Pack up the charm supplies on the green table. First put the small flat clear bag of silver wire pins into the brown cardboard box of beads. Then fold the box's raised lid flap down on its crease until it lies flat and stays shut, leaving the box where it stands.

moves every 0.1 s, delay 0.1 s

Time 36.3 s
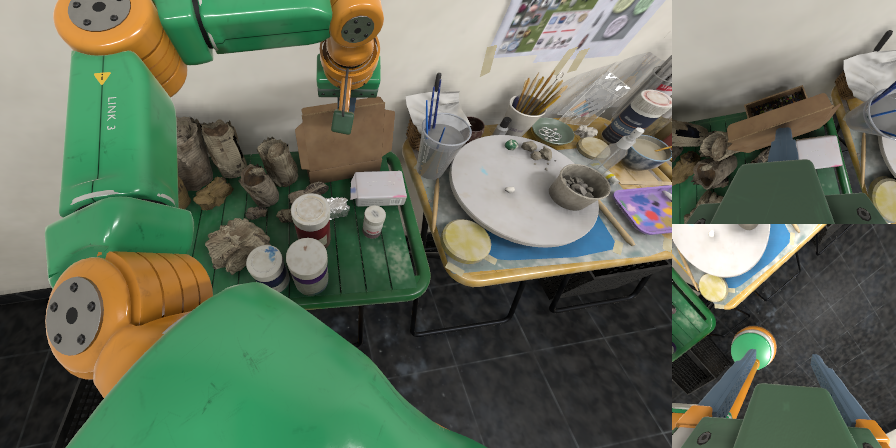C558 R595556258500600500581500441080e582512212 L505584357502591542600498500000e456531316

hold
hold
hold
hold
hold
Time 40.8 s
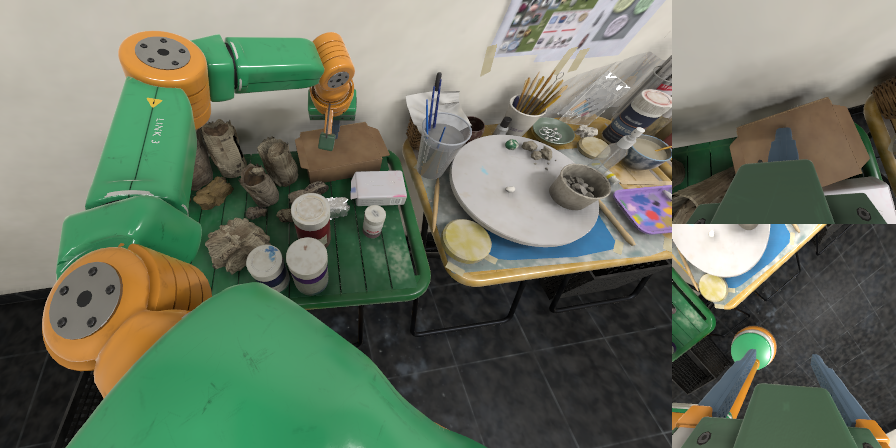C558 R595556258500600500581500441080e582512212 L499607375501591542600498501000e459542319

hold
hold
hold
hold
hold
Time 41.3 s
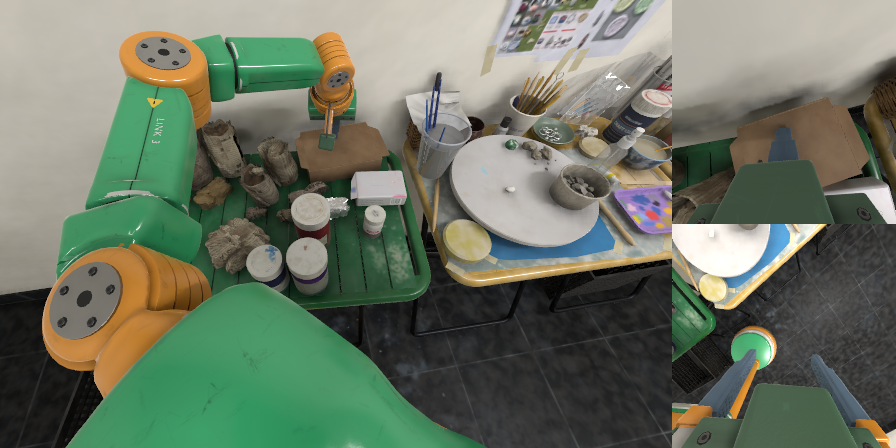C558 R595556258500600500581500441080e582512212 L499607375501591542600498501000e459542319

hold
hold
hold
hold
hold
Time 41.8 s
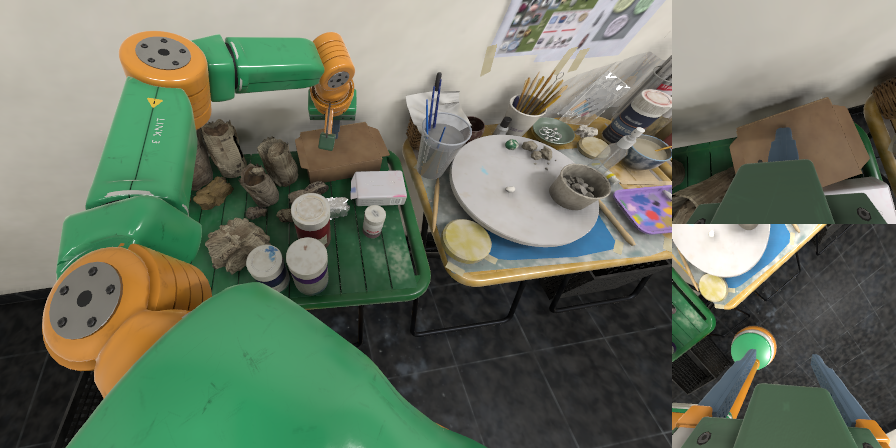C558 R595556258500600500581500441080e582512212 L499607375501591542600498501000e459542319

hold
hold
hold
hold
hold
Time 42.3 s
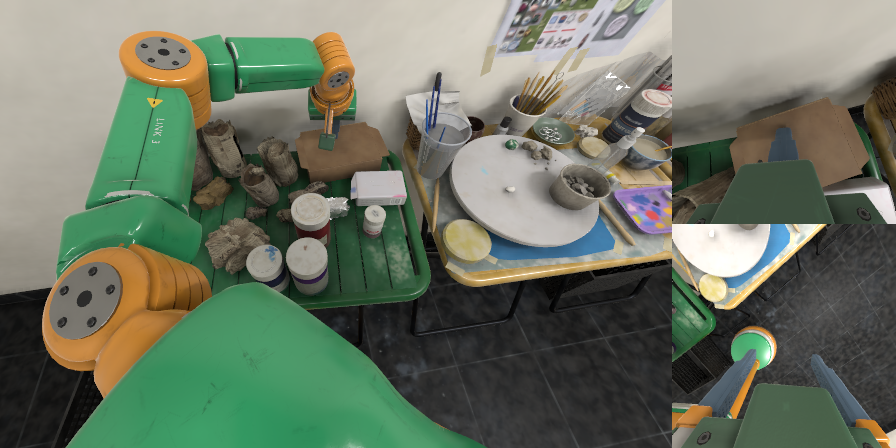C558 R595556258500600500581500441080e582512212 L499607375501591542600498501000e459542319

hold
hold
hold
hold
hold
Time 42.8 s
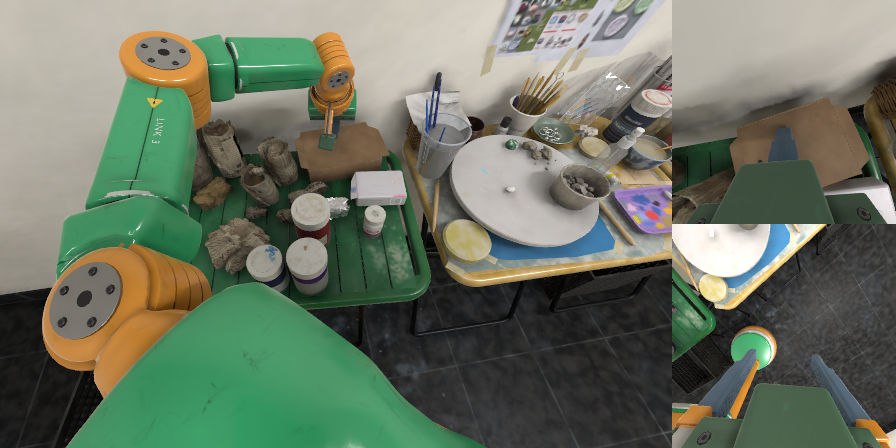C558 R595556258500600500581500441080e582512212 L499607375501591542600498501000e459542319

hold
hold
hold
hold
hold
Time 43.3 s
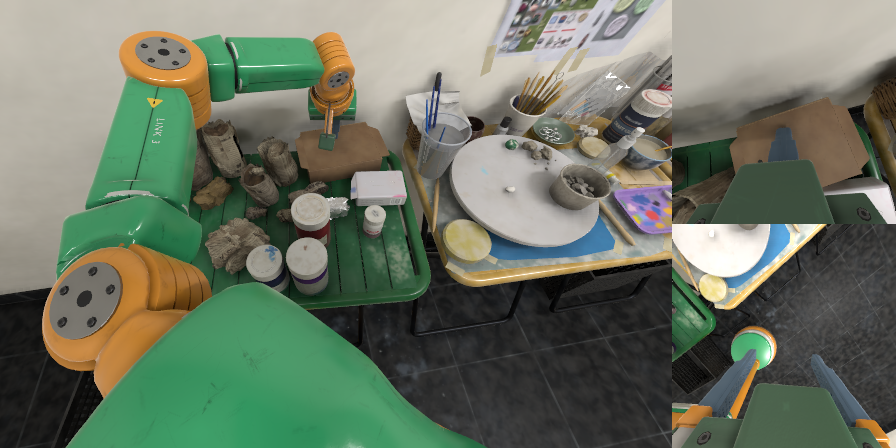C558 R595556258500600500581500441080e582512212 L499607375501591542600498501000e459542319

hold
hold
hold
hold
hold
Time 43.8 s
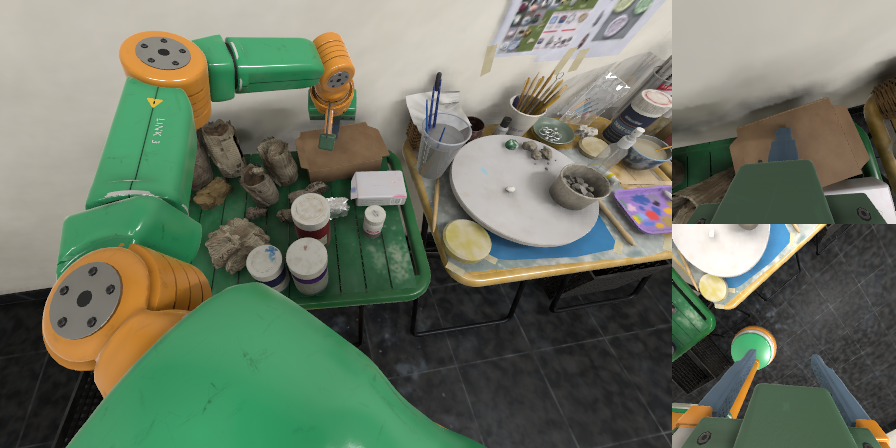C558 R595556258500600500581500441080e582512212 L499607375501591542600498501000e459542319

hold
hold
hold
hold
hold
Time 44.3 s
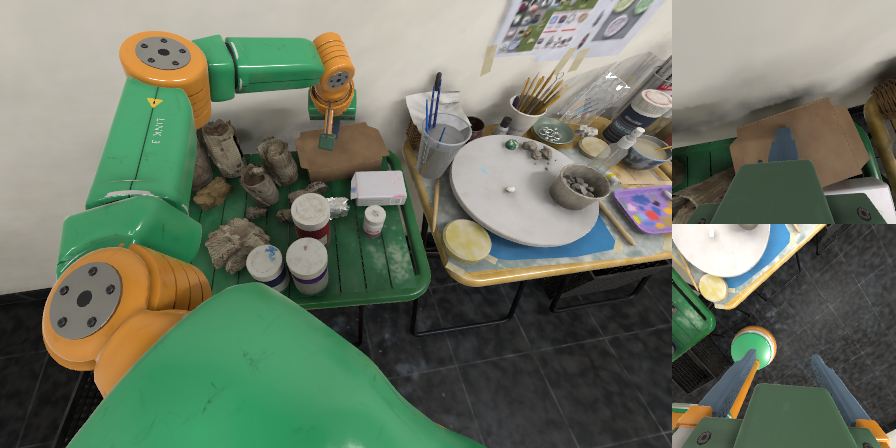C558 R595556258500600500581500441080e582512212 L499607375501591542600498501000e459542319

hold
hold
hold
hold
hold
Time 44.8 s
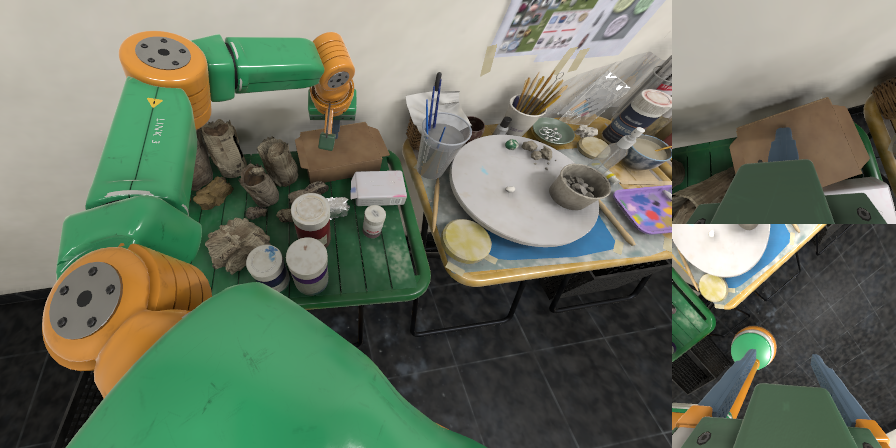C558 R595556258500600500581500441080e582512212 L499607375501591542600498501000e459542319

hold
hold
L499502499
L499504499
L499505499
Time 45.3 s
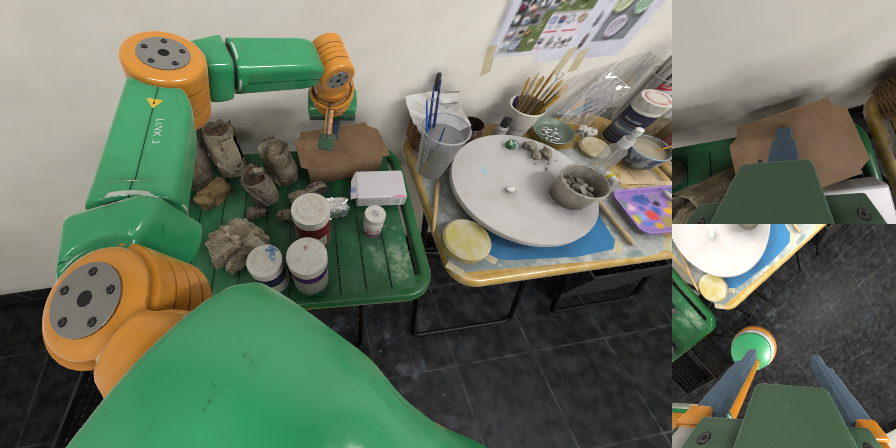C558 R595556258500600500581500441080e582512212 L499607375501590543600498501000e458542319

L499506499
hold
hold
hold
hold
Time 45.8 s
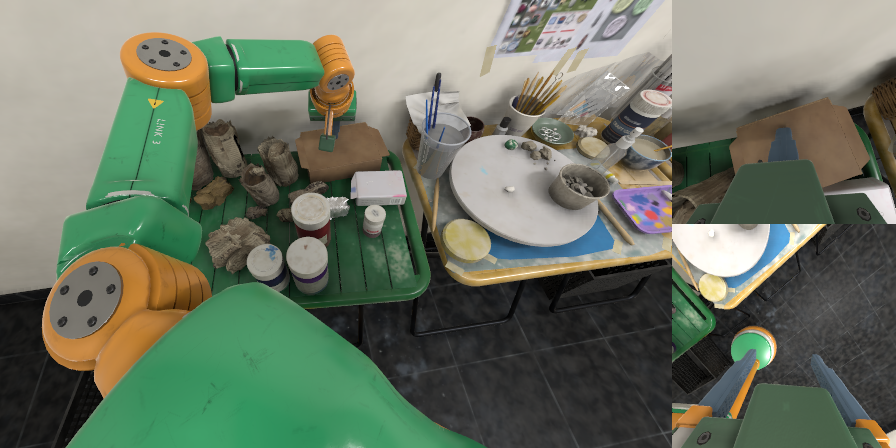C557 R595556258500600500581500441080e582512213 L499607375501590543600498501000e459543320

hold
hold
hold
hold
hold
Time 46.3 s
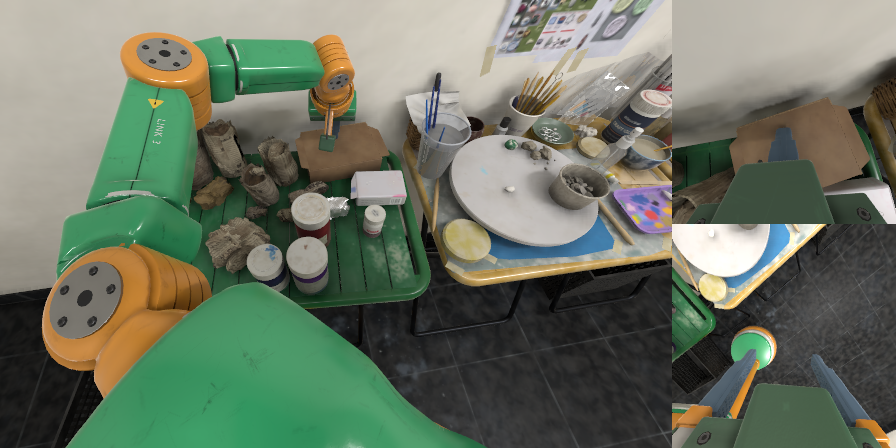C557 R595556258500600500581500441080e582512213 L499607375501590543600498501000e459543320

hold
hold
hold
hold
hold
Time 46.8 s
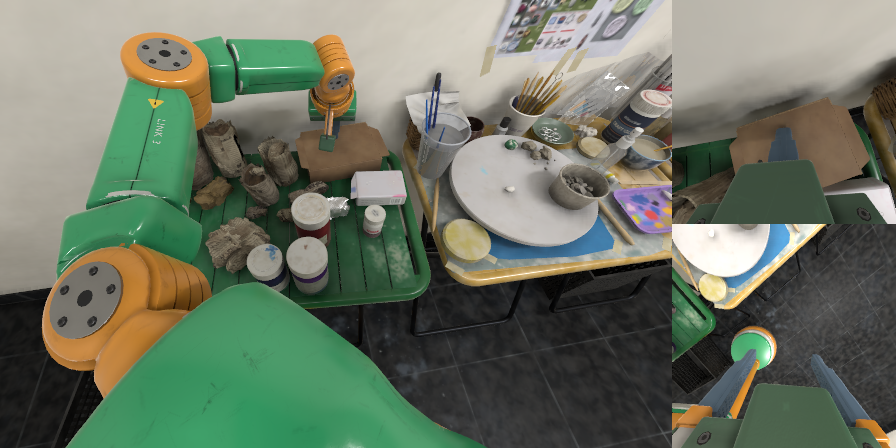C557 R595556258500600500581500441080e582512213 L499607375501590543600498501000e459543320

hold
hold
hold
hold
hold
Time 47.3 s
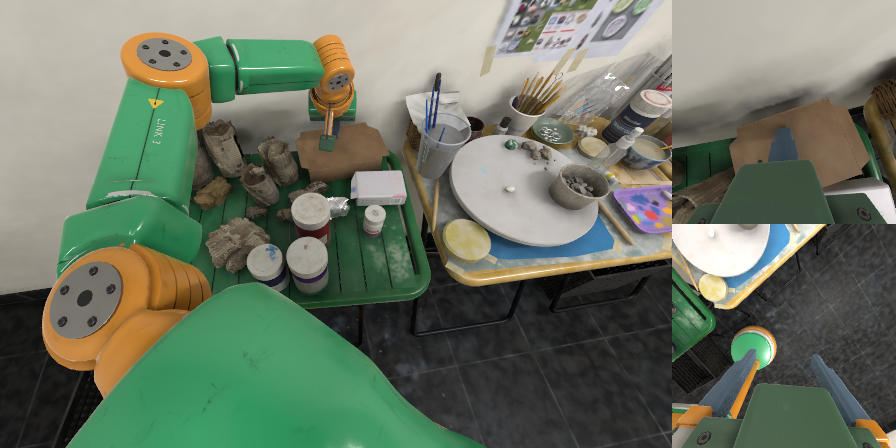C557 R595556258500600500581500441080e582512213 L499607375501590543600498501000e459543320

hold
hold
hold
hold
hold
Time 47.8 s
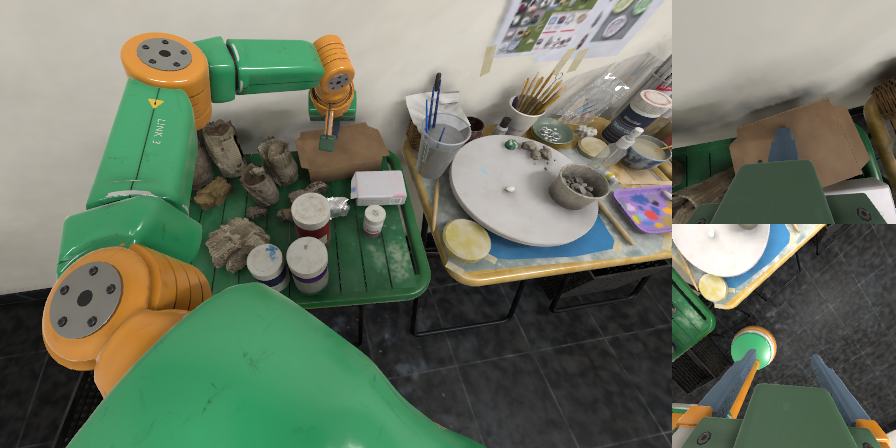C557 R595556258500600500581500441080e582512213 L499607375501590543600498501000e459543320

hold
hold
hold
hold
hold
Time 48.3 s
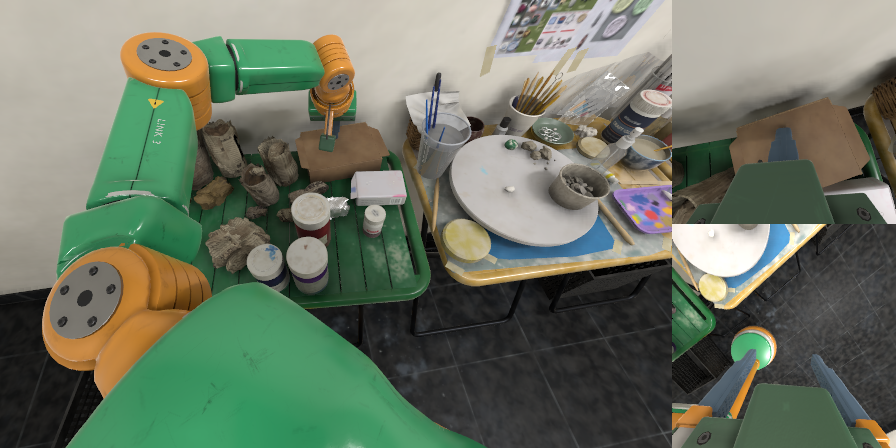C557 R595556258500600500581500441080e582512213 L499607375501590543600498501000e459543320

hold
hold
hold
hold
hold
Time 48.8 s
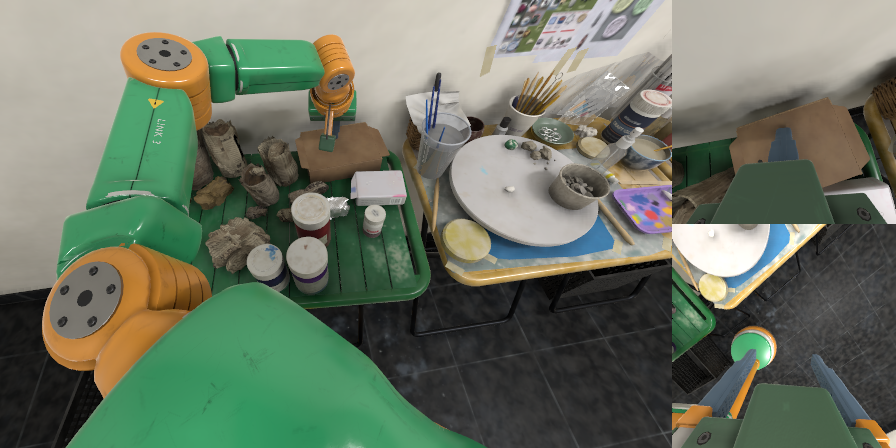C557 R595556258500600500581500441080e582512213 L499607375501590543600498501000e459543320

hold
hold
hold
hold
hold
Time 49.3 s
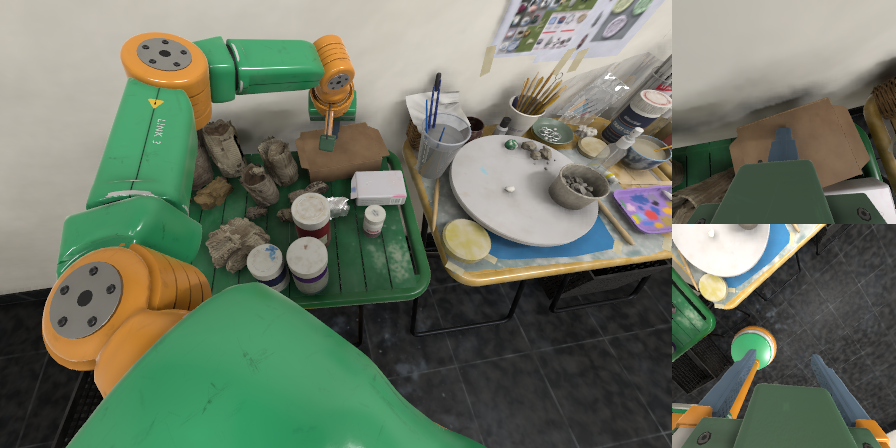C557 R595556258500600500581500441080e582512213 L499607375501590543600498501000e459543320

hold
hold
hold
hold
hold
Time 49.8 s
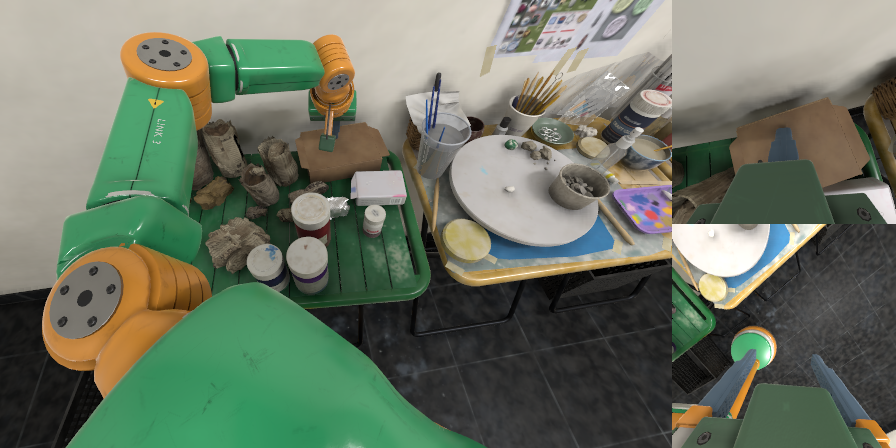C557 R595556258500600500581500441080e582512213 L499607375501590543600498501000e459543320

L499498500
L499489499499500500513
L500474495
L501463488500500500540
L502458482500500500531e495480495
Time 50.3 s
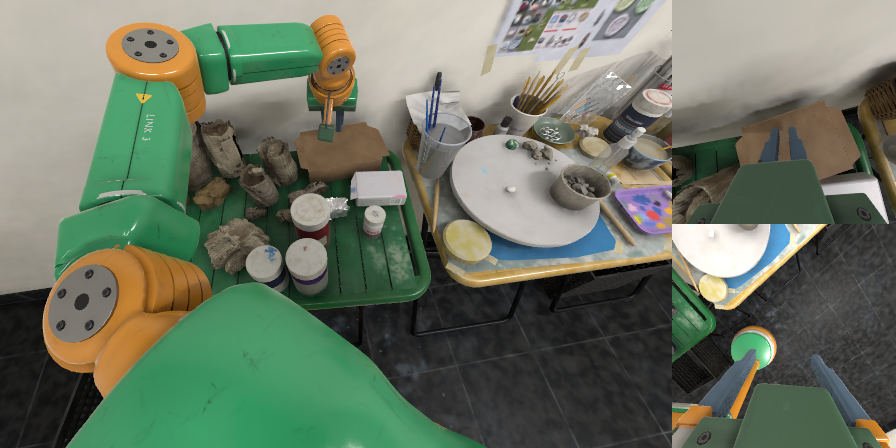C559 R594558254500600500580500440080e580514208 L500602371502590543600498499023e457542317

L503458478500500500536e497479495
L502461477
L502465479499499500515
L502473484
L501483488500500501500
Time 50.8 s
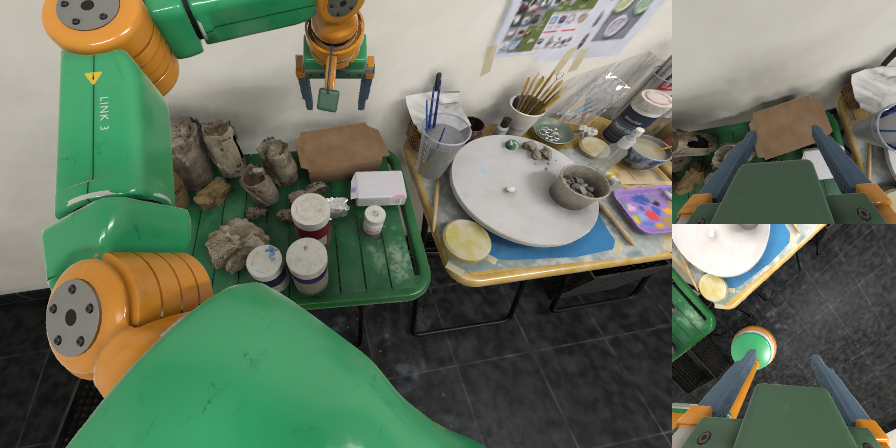C558 R595556258500600500581500441080e582512212 L501580363502591542600498501080e454531316

L500492493
hold
hold
L500500500
hold
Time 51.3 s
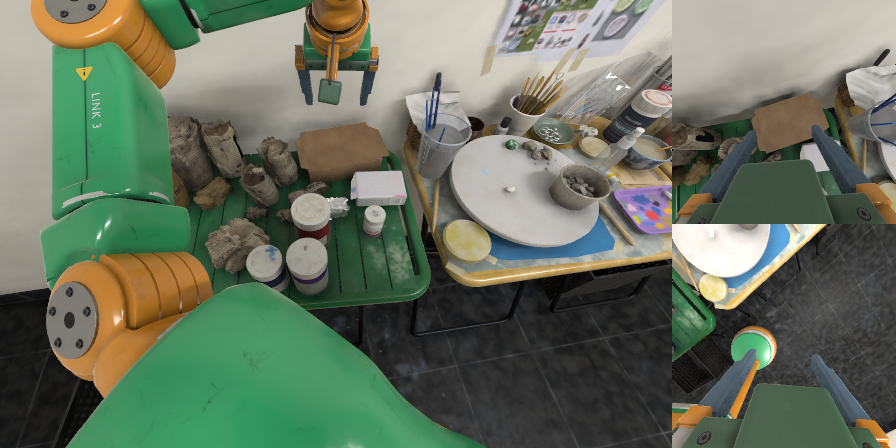C558 R595556258500600500581500441080e582512212 L501576361501590543600498501080e454529315

hold
hold
hold
hold
hold
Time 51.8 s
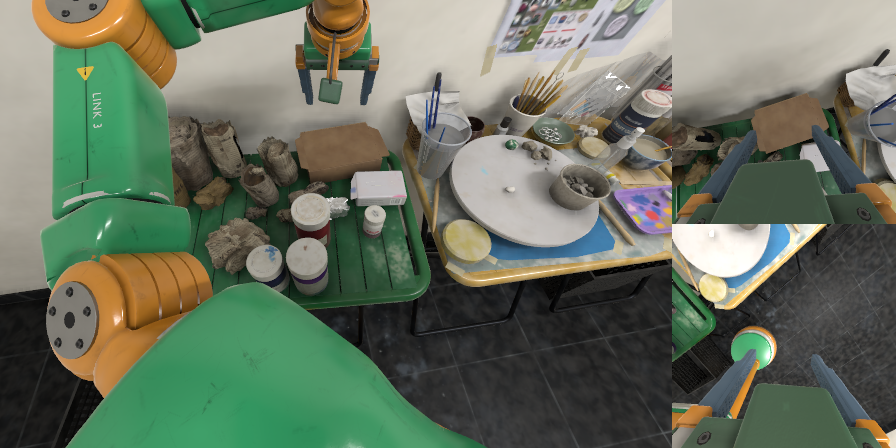C558 R595556258500600500581500441080e582512212 L501576361501591543600499501080e455529315

hold
hold
hold
hold
hold
